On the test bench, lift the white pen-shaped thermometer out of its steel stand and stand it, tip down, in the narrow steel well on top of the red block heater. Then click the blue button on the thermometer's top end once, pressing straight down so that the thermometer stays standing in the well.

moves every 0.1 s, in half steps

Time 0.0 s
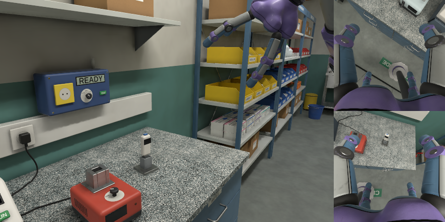C515 R557504426454573550588529538195t500390679i609500679m500609679r391500679 L459531242457590502440470574195t500610679i610500679m500390679r390500679

hold
Ri503500499r497500499
Ri513500494r487500494
Ri523500489r477500489
Ri526500486r474500486
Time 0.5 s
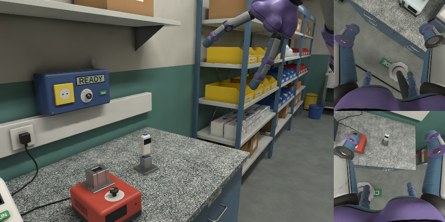C515 R557504426454573550588529538195t500390679i626500672m500609679r374500672 L459531242457590502440470574195t500610679i610500679m500390679r390500679

Ri522500486r478500486
Ri515500488r485500488
Ri509500492r491500492
hold
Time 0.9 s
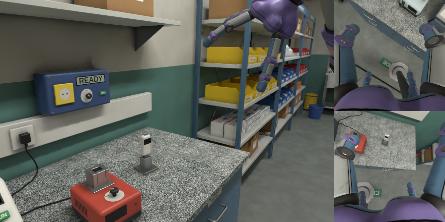C515 R557504426454573550588529538195t500390679i644500659m500609679r356500659 L459531242457590502440470574195t500610679i610500679m500390679r390500679

Rt500501500m500499500
R493500503497500501500t500512500m500488500
R484500506496498502500
R465498514490496505500t500511500m500489500
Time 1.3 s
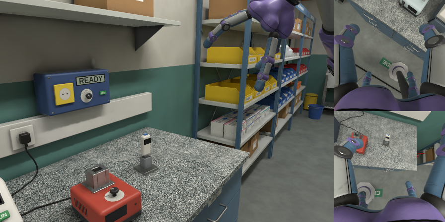C515 R555504427452574548587532538177t500401679i645500658m500598679r355500658 L459531242457590502440470574195t500610679i610500679m500390679r390500679

R450498523483494508500t500506499m500490499
R432502533477492509500t500505500m500489500
R417508542474492512500t500505500m500489500
R410514549470494514500t500507500m500488500
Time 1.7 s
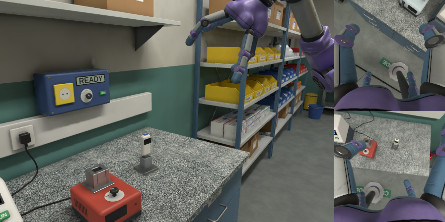C515 R539506434445577531582545536158t500408679i645500658m500586679r355500658 L459531242457590502440470574195t500610679i610500679m500390679r390500679

R409518554469494516500t500508500m500489500
R410520557469494518500t500508500m500489500
R412522558468496520500t500508500m500488500
R414524557467496522500t500508500m500488500
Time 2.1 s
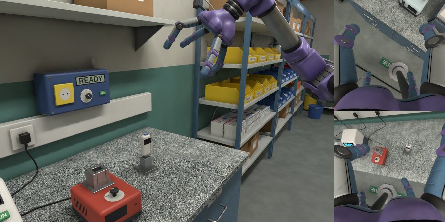C515 R520511446434575510574562525134t500419679i645500658m500572679r355500658 L459531242457590502440470574195t500610679i610500679m500390679r390500679

R419526557469496523500t500508500m500488500
R428526554471498524500t500508500m500488500
R434526553472498525500t500508500m500488500
R440528547474500526500t500511500m500488500
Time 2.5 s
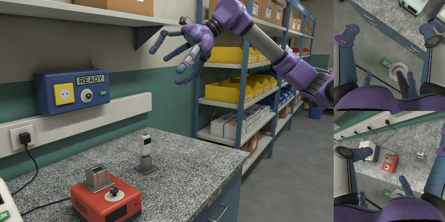C515 R505517457422563493562578512110t500429679i645500657m500558679r355500658 L459531242457590502440470574195t500610679i610500679m500390679r390500679

R444526543475500529500t500512500m500488500
R451526540475502529500t500512500m500488500
R456528536475504529500t500512500m500494500
R463528533475506529500t500512500m500495500
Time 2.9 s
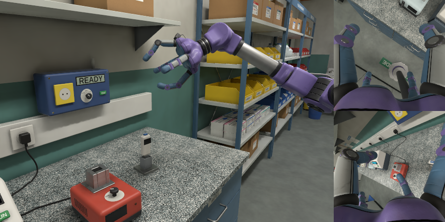C515 R495522465411543484545589495083t500444679i645500657m500546679r355500658 L459531242457590502440470574195t500610679i610500679m500390679r390500679

R466528531475508529500t500512500m500498500
R471530527476510527500t500503499i500500501m500494498r500500501
R477530526477512526500t500509497i497500503m500484495r503500503
R481530523477514526500t500504499i499500501m500495499r500500501
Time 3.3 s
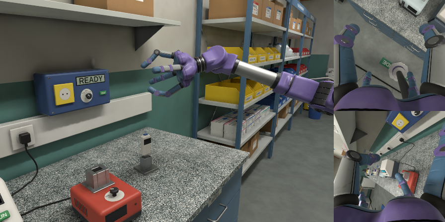C515 R489528471404522485525594476063t500454677i645500659m500537676r355500659 L459531242457590502440470574195t500610679i610500679m500390679r390500679

R484532521475516524500t500510498i495500505m500490497r505500505
R488532516474518522500t500500502i502500498m500510503r498500498
R491530514476520520500
R494528510477522518500t500496502r497500497
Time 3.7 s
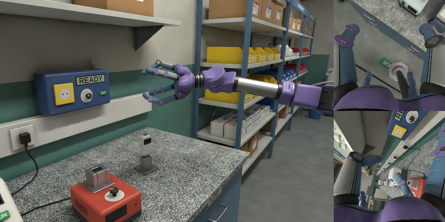C515 R486534475400504496505590456066t500456679i645500658m500542679r355500658 L459531242457590502440470574195t500610679i610500679m500390679r390500679

R496528510478524517500m500504501
R498524506476524516500
R501520503475524513500
R502516501475526510500
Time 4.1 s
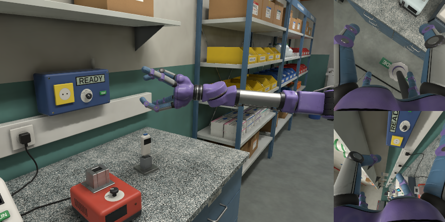C515 R486539477401494514487580441070t500455679i646500657m500544679r354500657 L459531242457590502440470574195t500610679i610500679m500390679r390500679

R504514498476528508500
R507514497475528506500
R507514497475526503500
R509512496475526503500
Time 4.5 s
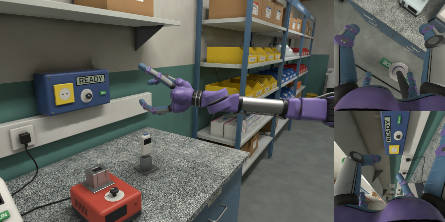C515 R487542477406495535471567432070t500455679i646500657m500544679r354500657 L459531242457590502440470574195t500610679i610500679m500390679r390500679

R512512496476526501500
R512514496475526498500
R512514496472526496500
R513516494471524493500
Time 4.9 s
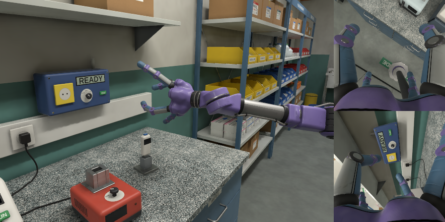C515 R491545476415505552458553426070t500455679i646500657m500544679r354500657 L459531242457590502440470574195t500610679i610500679m500390679r390500679

R513518494472522492500
R514522497473522490500
R511526498471522489500
R508528498470520488500
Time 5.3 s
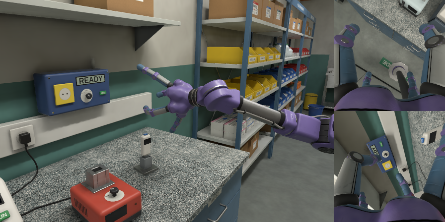C515 R494551476425523562449539424070t500455679i646500657m500544679r354500657 L459531242457590502440470574195t500610679i610500679m500390679r390500679

R506528499471518486500
R506530502469516485500
R503532502469516485500
R500534507469516485500
